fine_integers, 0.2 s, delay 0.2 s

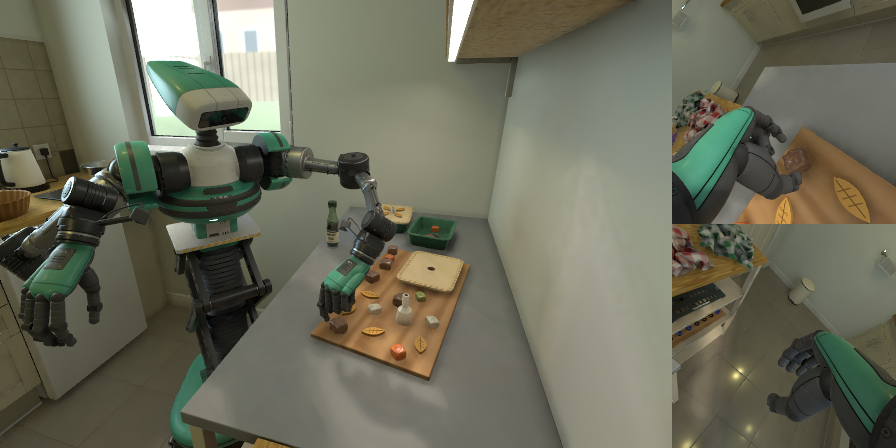R 520 -349 177, 0 -1 -100, 78 -63 1, 40, tips 15 19 124, 21 74 125, 4 74 126, -12 75 122, -27 77 109. L 585 119 63, -1 0 -100, -6 100 0, 29, tips 15 -16 124, 15 -77 125, 6 -44 74, -10 -40 66, -21 -39 59. Base. Camera 1139 -245 540, -78 51 -36, 55 84 0
52032,-34873,17746,28309,13485,-6,3957,1518,1948,12423,2096,7391,12518,417,7420,12565,-1235,7490,12151,-2730,7727,10929,58495,11878,6336,974,-31344,28,2929,1515,-1615,12414,1525,-7734,12492,607,-4355,7393,-969,-4023,6591,-2127,-3925,5912,0,0,0

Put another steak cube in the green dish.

52029,-34896,17686,28313,13486,-16,3990,1472,1882,12442,2094,7435,12601,418,7414,12569,-1238,7521,12147,-2755,7730,10925,58436,12000,3712,1030,-31331,30,2103,1520,-2259,12434,1525,-7163,12522,579,-4333,7373,-973,-4020,6546,-2105,-3920,5915,-5,7,-6
